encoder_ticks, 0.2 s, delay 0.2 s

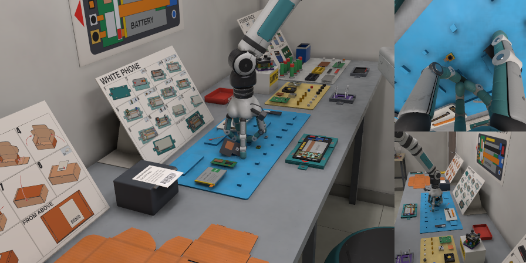R joints -16 46 97 -3 39 37, 591 145 18, -2 -4 -100, 95 -32 0, 5, tips 0 -12 134, 93 -31 144, 7 13 134, -3 4 128, -89 -29 145. Torso joints 705. Base. Camera 519 1361 576, 16 -90 -39, -99 -15 -6
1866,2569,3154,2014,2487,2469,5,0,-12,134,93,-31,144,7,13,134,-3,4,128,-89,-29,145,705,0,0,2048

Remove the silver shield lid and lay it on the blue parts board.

1866,2575,3154,2015,2477,2470,0,0,-3,127,92,-30,144,3,1,124,-3,4,128,-90,-29,145,705,0,0,2048
